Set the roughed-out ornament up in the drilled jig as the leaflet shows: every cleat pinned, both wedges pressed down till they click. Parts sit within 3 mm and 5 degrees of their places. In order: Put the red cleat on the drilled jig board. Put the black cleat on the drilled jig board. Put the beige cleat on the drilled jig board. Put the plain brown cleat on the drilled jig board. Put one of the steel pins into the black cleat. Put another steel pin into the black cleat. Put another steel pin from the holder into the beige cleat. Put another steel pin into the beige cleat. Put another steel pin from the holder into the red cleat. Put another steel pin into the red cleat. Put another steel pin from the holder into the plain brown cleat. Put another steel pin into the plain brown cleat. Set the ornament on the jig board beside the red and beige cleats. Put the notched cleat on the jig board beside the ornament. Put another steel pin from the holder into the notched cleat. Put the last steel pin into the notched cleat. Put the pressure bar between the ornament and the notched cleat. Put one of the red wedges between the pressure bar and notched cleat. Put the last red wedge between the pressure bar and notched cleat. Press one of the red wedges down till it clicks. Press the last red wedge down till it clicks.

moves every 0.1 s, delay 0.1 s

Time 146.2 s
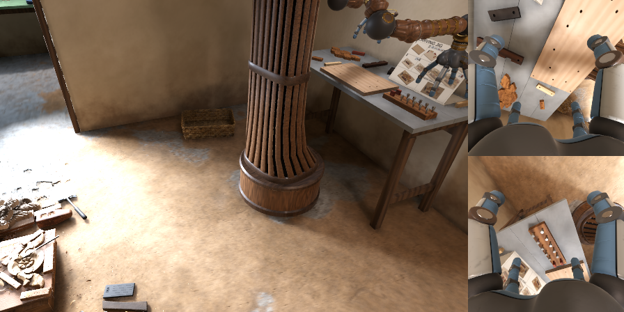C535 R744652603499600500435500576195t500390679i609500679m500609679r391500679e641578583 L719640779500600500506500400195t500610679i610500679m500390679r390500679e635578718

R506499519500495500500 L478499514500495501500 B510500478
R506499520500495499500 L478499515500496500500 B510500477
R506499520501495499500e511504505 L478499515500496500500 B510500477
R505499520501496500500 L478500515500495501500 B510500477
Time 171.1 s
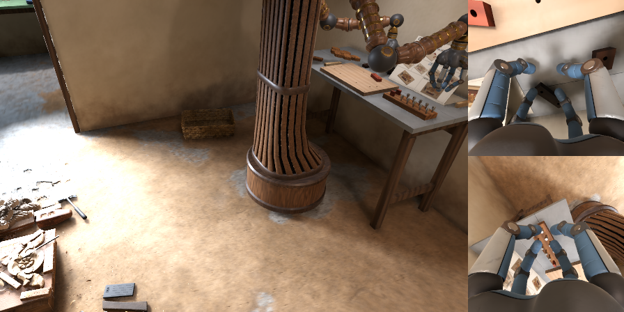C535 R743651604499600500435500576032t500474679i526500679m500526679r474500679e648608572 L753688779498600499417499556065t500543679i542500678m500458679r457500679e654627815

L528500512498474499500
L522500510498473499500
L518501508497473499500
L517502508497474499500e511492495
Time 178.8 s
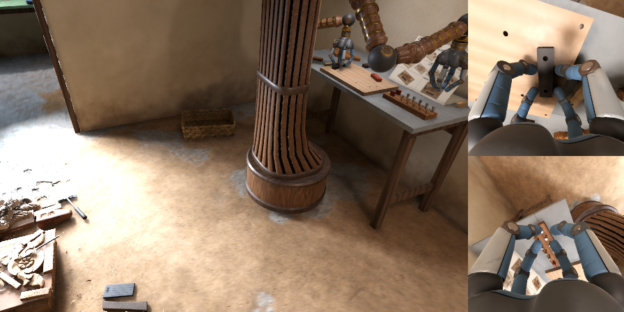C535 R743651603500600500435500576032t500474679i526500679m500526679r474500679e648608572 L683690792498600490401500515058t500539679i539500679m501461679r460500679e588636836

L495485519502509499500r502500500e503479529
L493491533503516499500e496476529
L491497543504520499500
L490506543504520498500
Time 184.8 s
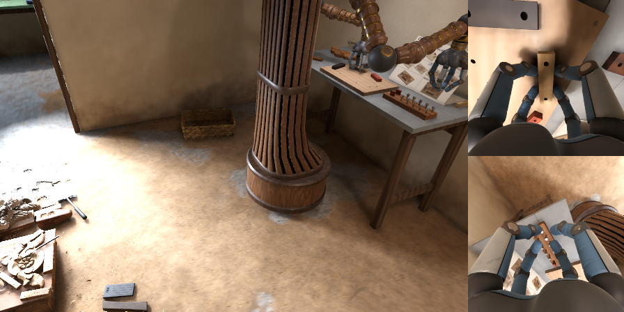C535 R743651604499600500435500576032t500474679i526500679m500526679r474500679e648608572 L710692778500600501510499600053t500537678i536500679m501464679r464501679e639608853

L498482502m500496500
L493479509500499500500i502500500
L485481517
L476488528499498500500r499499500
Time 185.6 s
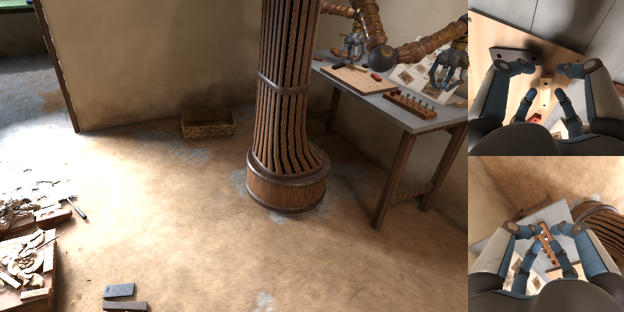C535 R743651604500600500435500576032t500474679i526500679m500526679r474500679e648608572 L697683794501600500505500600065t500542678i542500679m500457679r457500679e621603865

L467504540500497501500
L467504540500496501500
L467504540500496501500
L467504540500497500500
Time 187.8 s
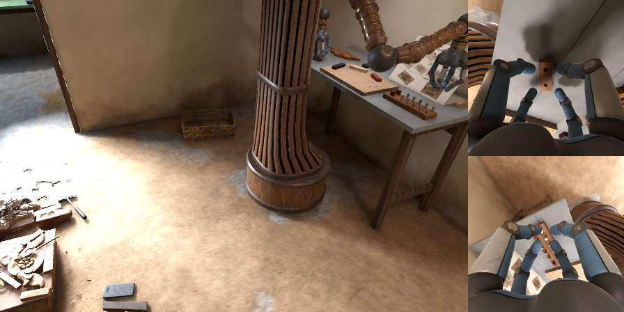C535 R743651604500600500435500576032t500474679i526500679m500526679r474500679e648608572 L656692845500600499489501599065t500542678i543500679m500457679r457500679e562584874

L500511498501500500500
L500512499i496500500r505500500
L500510500t500496500i496500500m500505500r505500500
L499506500i496500500m500505500r505500500
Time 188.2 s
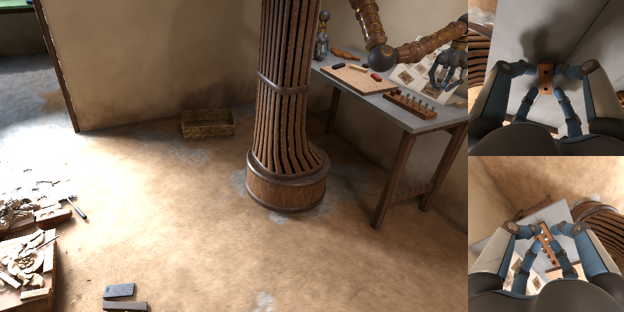C535 R743651604500600500435500576032t500474679i526500679m500526679r474500679e648608572 L656696845500600500489500599057t500538678i539500679m500462679r462500679e564586874

Lt500496500i496500500r505500500
Lt500496500i495500500m500505500r505500500
Li496500500m500505500r505500500
Lt500496501i495500500m499500500r500500499
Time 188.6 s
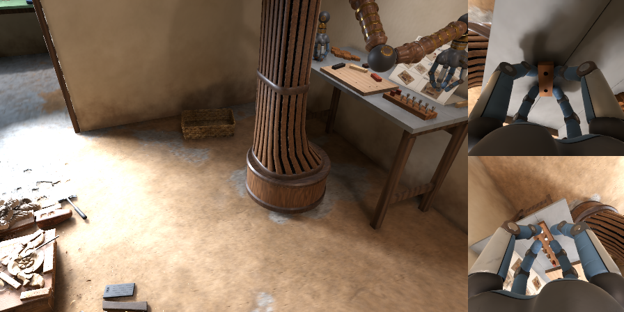C535 R743651604500600500435500576032t500474679i526500679m500526679r474500679e648608572 L656697845500600500489500599047t500534678i534500679m501467679r467500679e564587873

Lt500499499i497500498m499503498r504500498
Lt500497498i495501497m499506497r507500497
L499498500m500507497
L499490500r506499498
L500480499m499505498r504497499
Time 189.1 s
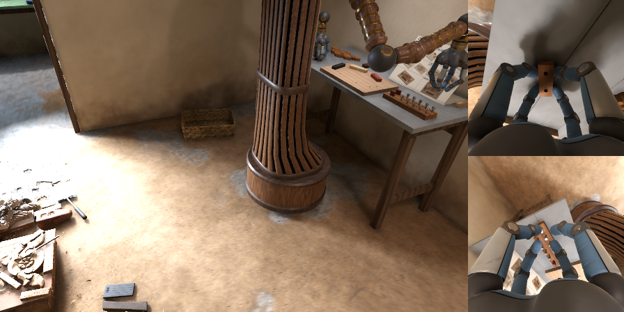C535 R743651604500600500435500576032t500474679i526500679m500526679r474500679e648608572 L656697845500600500489500599045t500533678i532499678m501468678r469501678e564587873

L502471493500499500500i497502499m498505498
L505467485500498500500
L511474471500496500500
L517486458500494500500
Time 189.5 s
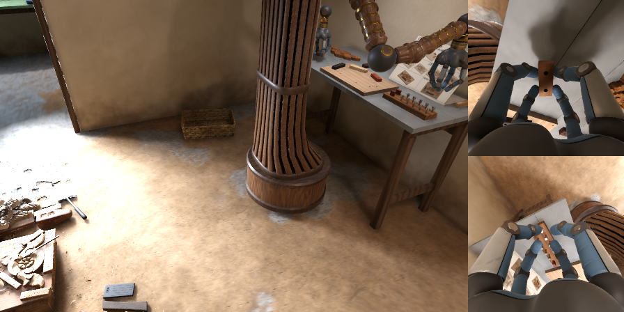C535 R743651604500600500435500576032t500474679i526500679m500526679r474500679e648608572 L657685842500600501488499599044t500532678i532499678m502469678r470501678e564583875

L520495452500493500500
L520500451500492500500i497503499m497504498r503496498e535534490
L519502451500493500500e536536487
L519501450499493500500
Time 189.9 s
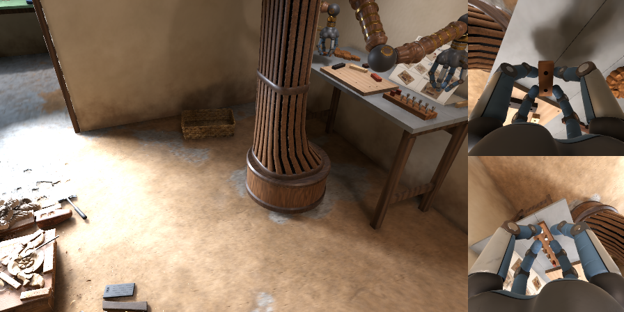C535 R743651604499600500435500576032t500474679i526500679m500526679r474500679e648608572 L666682822500600501477499597044t500532678i532499678m502469678r470501678e577593873

L519501451499493500500
L519502452500493500500
L519502451500493500500
L519501451500493499500
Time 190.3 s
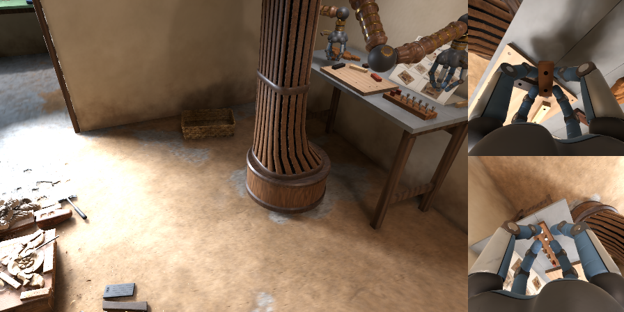C535 R743651604500600500435500576032t500474679i526500679m500526679r474500679e648608572 L676683797499600500465499594044t500532678i532499678m502468678r470501678e599612863

L519501452500493499500e536531468
L518502452500493499500
L518502451500493499500i497504499m496505499r503496499
L519502452500493499500
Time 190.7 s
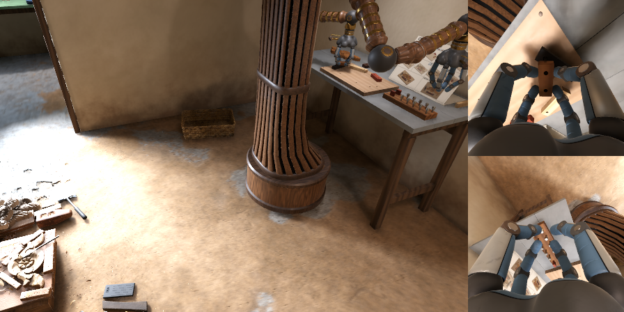C535 R743651603499600500435500576032t500474679i526500679m500526679r474500679e648608572 L683684778500600501456499590045t500532678i532499678m502468678r470501678e611622852

L519501452500493499500
L519501452499493499500
L519502452499493499500
L518502452500493499500
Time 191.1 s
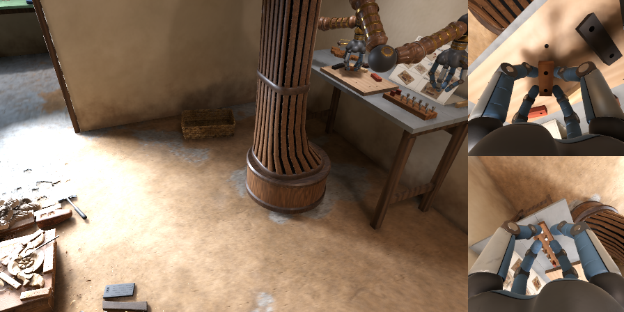C535 R743651603499600500435500576032t500474679i526500679m500526679r474500679e648608572 L692684756499600500446499584044t500532678i532500678m501468679r469501678e626632834

L518501454500493499500
L518501456500493498500
L517501457499494498500
L517501457499494498500e536491474
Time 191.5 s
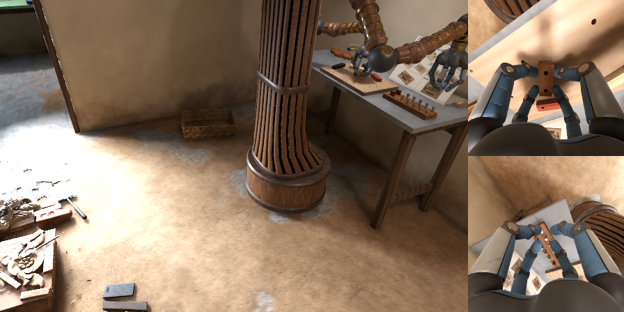C535 R743651603499600500435500576032t500474679i526500679m500526679r474500679e648608572 L701686735498600501437498578044t500532678i532500678m501468679r469501678e639637815

L518501457499494498500e541484478
L519501458499494498500e534487472
L515503465499495499500e522493473
L510504477499496498500e512496481
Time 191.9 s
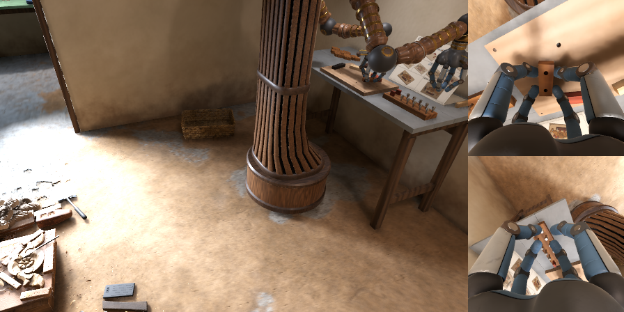C535 R743651604499600500435500576032t500474679i526500679m500526679r474500679e648608572 L709687715499600502430498571044t500532678i532500678m501468679r469501678e655632802

L505503488498498498500e505498492
hold
hold
hold
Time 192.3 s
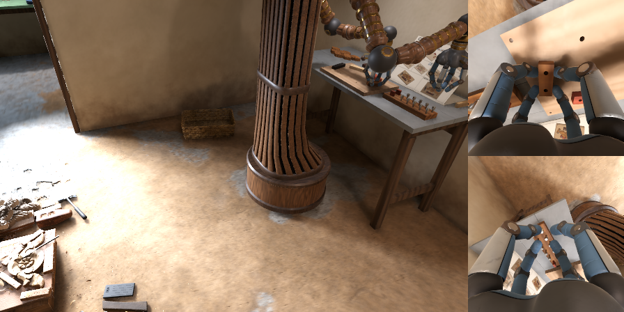C535 R743651603500600500435500576032t500474679i526500679m500526679r474500679e648608572 L711689708499600501427499568044t500532678i532500678m501468679r469501678e658631796

hold
hold
L500502500500499500500
L501506500500498500500
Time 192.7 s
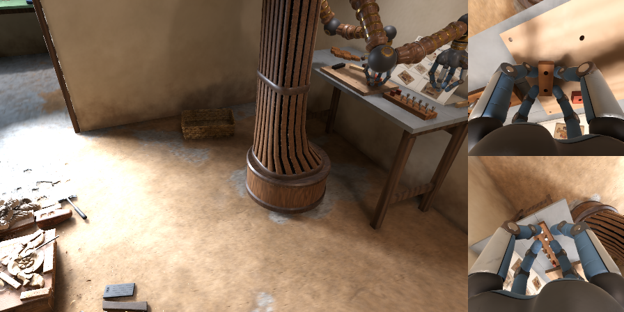C535 R743651603499600500435500576032t500474679i526500679m500526679r474500679e648608572 L712689708500600500427500568044t500532678i532500678m501468679r469501678e658631797

L500506501
L499505501
hold
hold
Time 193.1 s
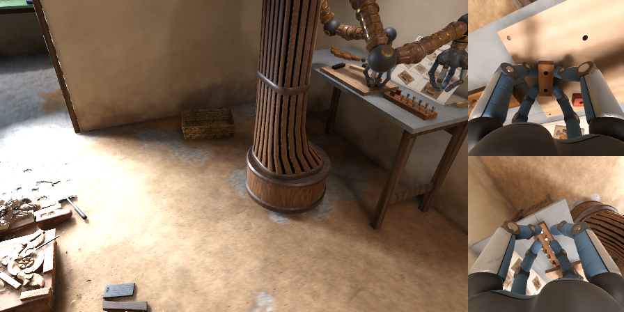C535 R743651603499600500435500576032t500474679i526500679m500526679r474500679e648608572 L712691708499600500426499567044t500532678i532500678m501468679r469501678e657632796

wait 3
L499499501
hold
hold
L498500501i498503499m497504498r502497499
L498501501t500499500i499501500m499501500r501499500
Lt500501500i501500500m500499500r499500500
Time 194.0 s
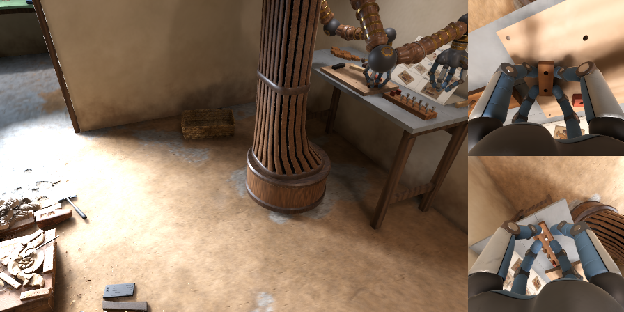C535 R743651603499600500435500576032t500474679i526500679m500526679r474500679e648608572 L712691709500600500426500567044t500532678i532500678m501468679r469501678e657632796

Lt500502500i502500500
Lt500502500i502501500m500498500r498499500
Lt500503500i503501500m499497500r497499500
Lt500506500i506501500m499492500r492499500
R499499502 L499498500i506500500r492499500
R498502509499498498500 L499490500i504500501m499495500
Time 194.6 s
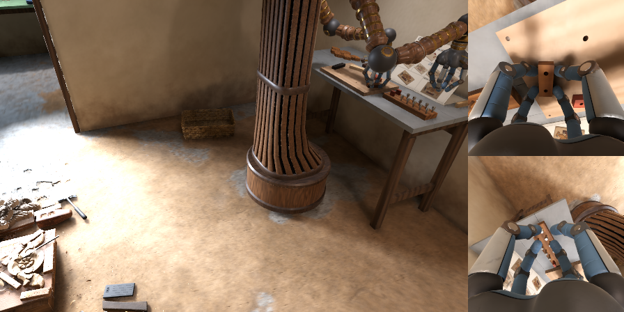C535 R743651603499600500435500576032t500474679i526500679m500526679r474500679e648608572 L712692709500600500426500567053t500537678i536500678m501464679r466501678e657632796

R498507517497496495500 L499480502t500501501i502500501
R497512529496494491500 L499471508i501500501
R496517538495493488500 L500465517i501500500e513486516
R496519543495491487500 L500471531e518475536
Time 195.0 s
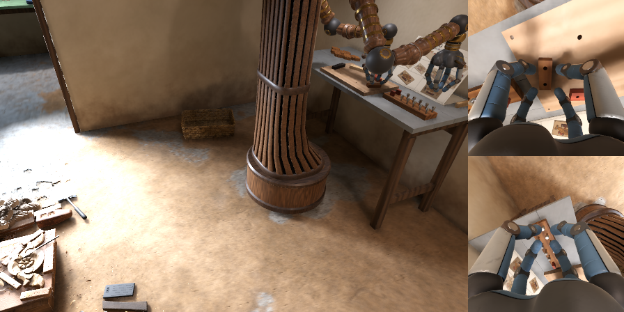C535 R743656613509599495430510571032t500474679i526500679m500526679r474500679e644613576 L712682711500600500426500567061t500540679i540500679m500459679r460500678e660629800

R496520545495490486500 L500482544e516468550
R496519543496491486500 L500491551t500501500e505472552
R496517538497492488500 L500495554e490484544
R496513529498494491500 L500496553e481493538
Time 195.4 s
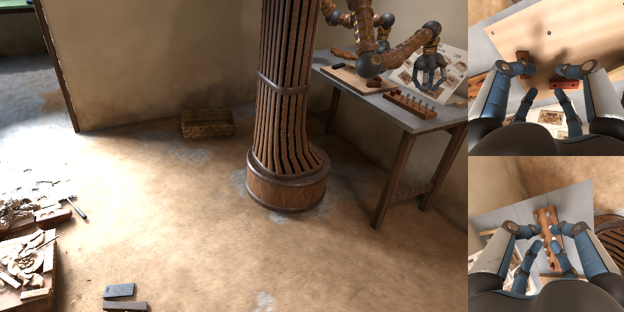C535 R743664630528596491425528561032t500474679i526500679m500526679r474500679e638618580 L713675727501600500426501567061t500540679i541500679m500459679r459500678e662620817

R497508519499496493500 L500497552e479494534
R498503509 L500497552e479493533
L500497552e478492532
L500497552e478492530
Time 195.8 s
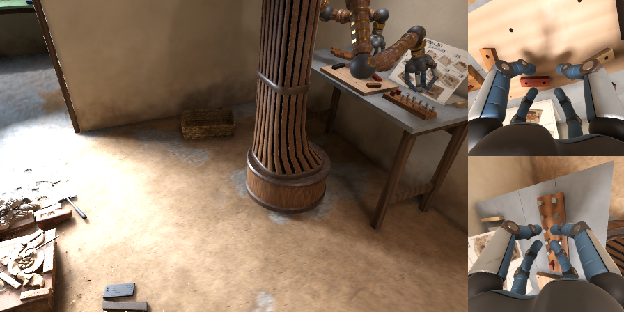C535 R743668639538592491425537555032t500474679i526500679m500526679r474500679e635620582 L713674750500600500426501567062t500541679i541500679m500459679r459500678e652617834

L500497552e477490529
L500497552e477489527
L500497552e477489525
R499500500 L500497552e478489524
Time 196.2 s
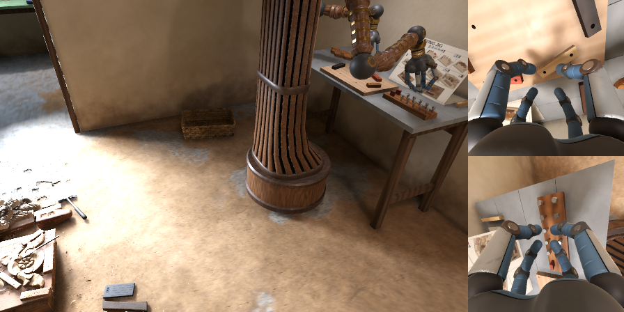C535 R743668639538592491425536555032t500474679i526500679m500526679r474500679e634620582 L714672773500600500426500567062t500541679i541500679m500459679r459500678e641613847

L500496552e478488523
L500496552e478488521
L499497551e479488519
L499497551e480488517
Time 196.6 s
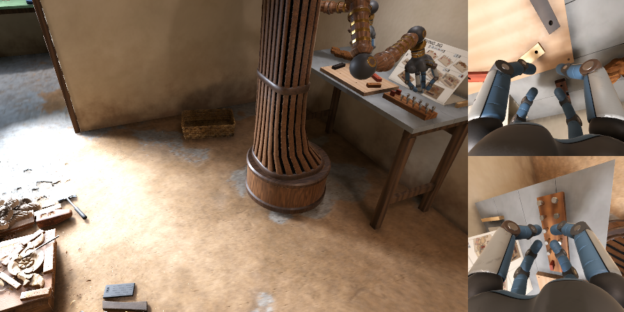C535 R743668639538592491425536555032t500474679i526500679m500526679r474500679e635620582 L714671797500600500426500567062t500541679i541500679m500459679r459500678e630608858

L500496552e481487516
L500496551e482487515
L500497552e484488513
L500497551e485488512
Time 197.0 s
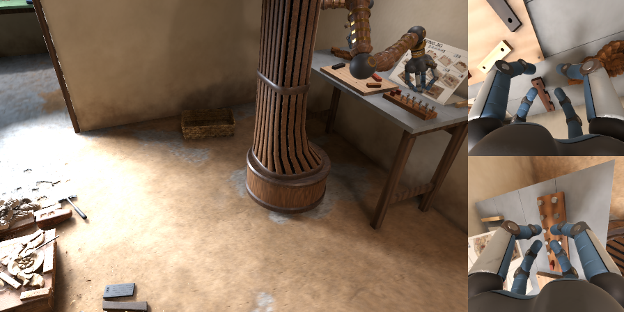C535 R743668639538592491425536555032t500474679i526500679m500526679r474500679e634620582 L714670820500600500426500567062t500541679i541500679m500459679r459500678e621602865

L501496551e487488511
L500496551e489488510
R499499500 L500496551e490488509
L500496551e492488508
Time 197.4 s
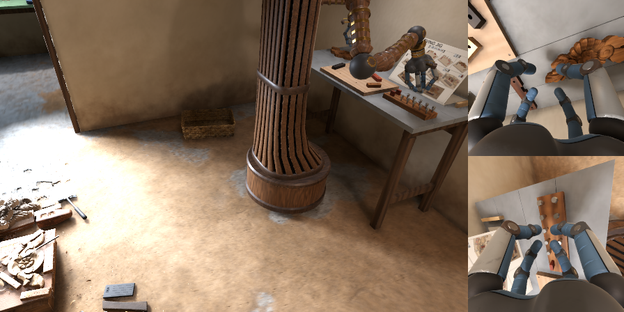C535 R743668639538592491425536555032t500474679i526500679m500526679r474500679e635620582 L715669842500600500426500567062t500541679i541500679m500459679r459500678e614597870

L500497550e494489507
L500497548e496489506
L500496543e498490505
L500497533501500499500e500492504
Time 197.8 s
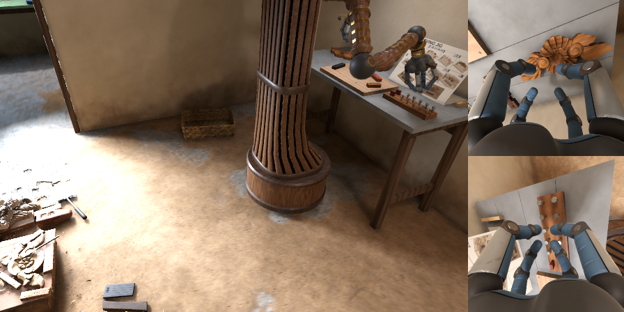C535 R743668639538592491425537555032t500474679i526500679m500526679r474500679e635620582 L715668865499600499426500567062t500541679i541500679m500459679r459500678e612592874

L500498522
L499498510
hold
hold
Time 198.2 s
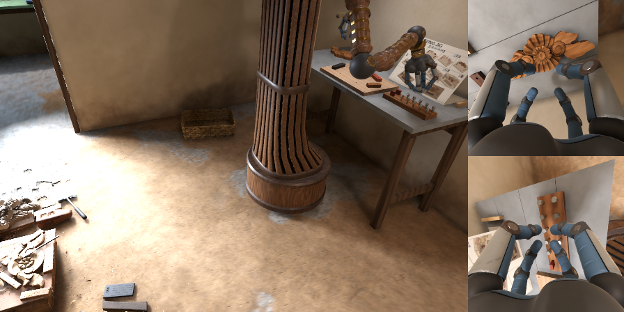C535 R743668639538592491425537555032t500474679i526500679m500526679r474500679e635620582 L716667876500600500426500567062t500541679i541500679m500459679r459500678e611590875

hold
hold
R500500499 L500500499
R500501498 L500500498
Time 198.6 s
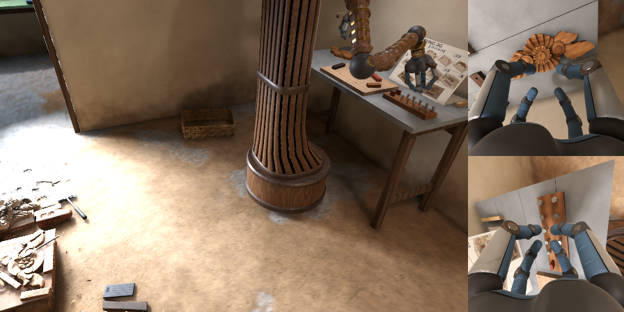C535 R743668639538592491425537555032t500474679i526500679m500526679r474500679e635620582 L716667876500600500426500567062t500541679i541500679m500459679r459500678e611590875

hold
hold
hold
Re498507506
Re492516516
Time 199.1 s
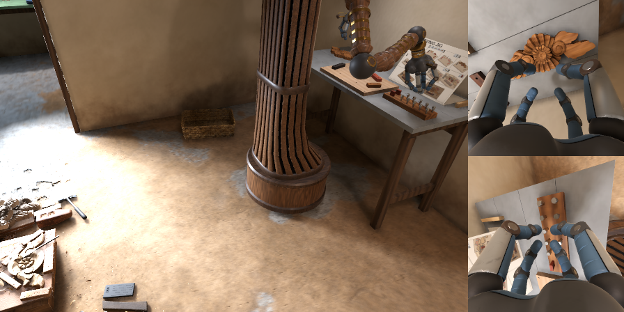C535 R743668638538592491425537555032t500474679i526500679m500526679r474500679e634620582 L716667875500600500426500567062t500541679i541500679m500459679r459500678e611590875

Re490522524
Re490523526 L499499500
R499499499500500500500e491523527
Re493522528
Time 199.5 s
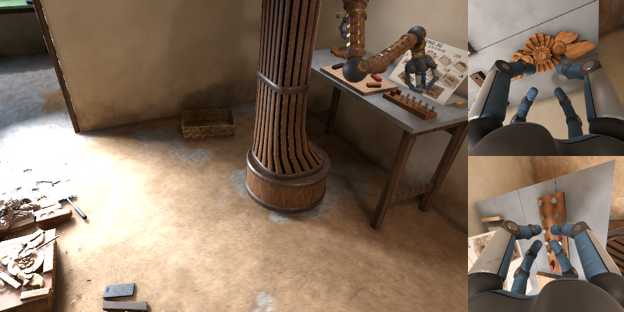C535 R743668638538592491425536555032t500474679i526500679m500526679r474500679e630628591 L716667876500600500426500567062t500541679i541500679m500459679r459500678e611590875

Re494520529
Re495519529
Re496518529
Re497517529
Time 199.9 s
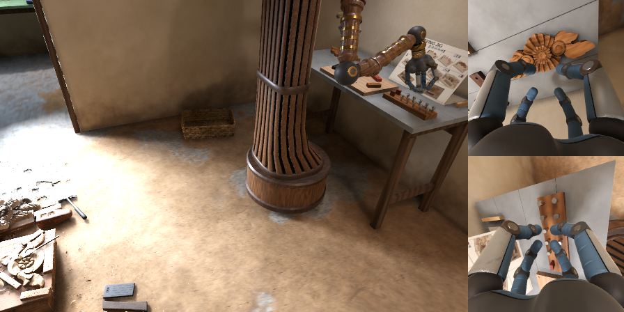C535 R743668638538592492425536555032t500474679i526500679m500526679r474500679e626637603 L716667876500600500426500567062t500541679i541500679m500459679r459500678e611590875

Re497515529
Re498514529
Re499513529
Re500513528
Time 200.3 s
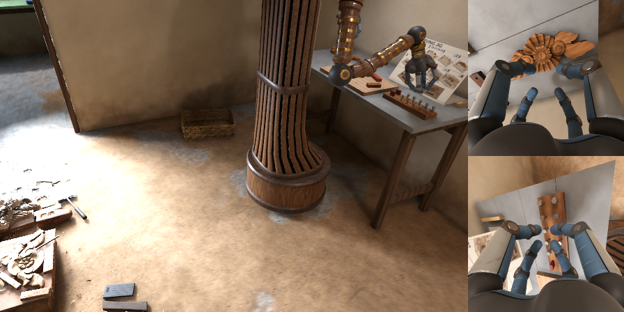C535 R743668639538592492425536555032t500474679i526500679m500526679r474500679e624643616 L716667876500600500426500567062t500541679i541500679m500459679r459500678e611590875

Re501511527
Re501510527
Re502509526
Re503508524
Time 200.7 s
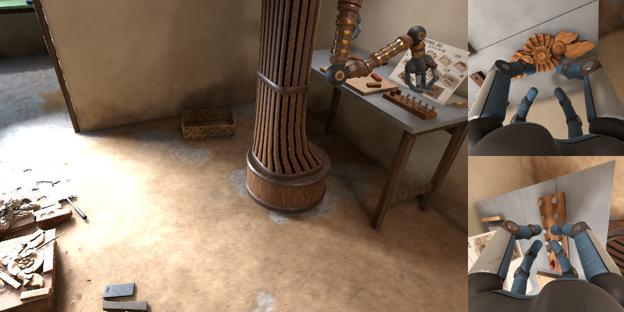C535 R743668639538592492425536555032t500474679i526500679m500526679r474500679e623648627 L716667876500600500426500567062t500541679i541500679m500459679r459500678e611590875

Re503507523
Re503506522
Re503505520
Re504505519
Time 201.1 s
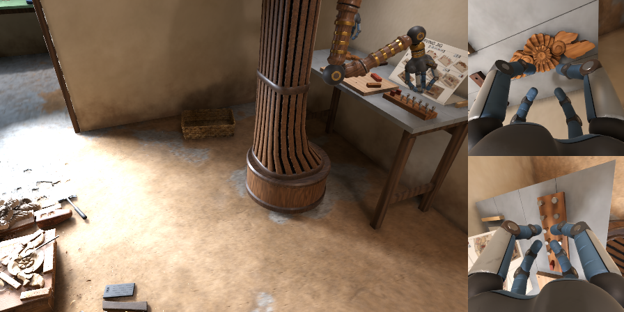C535 R743668639538592492425536555032t500474679i526500679m500526679r474500679e623651637 L716667876500600500426500567062t500541679i541500679m500459679r459500678e611590875

Re504505518
Re504504517
Re504503516
Re504503515
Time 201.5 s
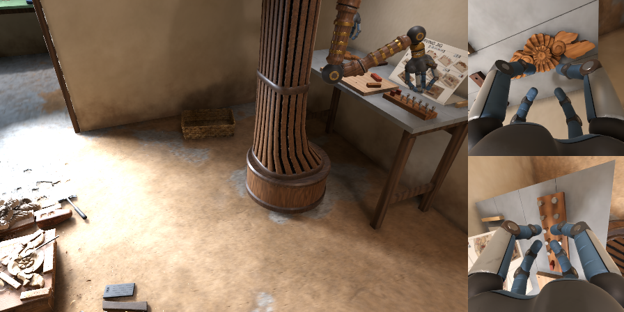C535 R743668639538592492425536555032t500474679i526500679m500526679r474500679e624652644 L716667876500600500426500567062t500541679i541500679m500459679r459500678e611590875

Re504502514
Re504502513
Re504502512
Re504502512
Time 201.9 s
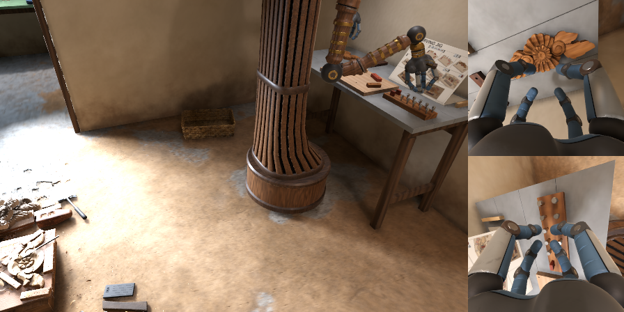C535 R743668639538592491425536555032t500474679i526500679m500526679r474500679e624653650 L716667876500600500426500567062t500541679i541500679m500459679r459500678e611590875

Re504501511
Re503501510
Re504501510
Re504501510
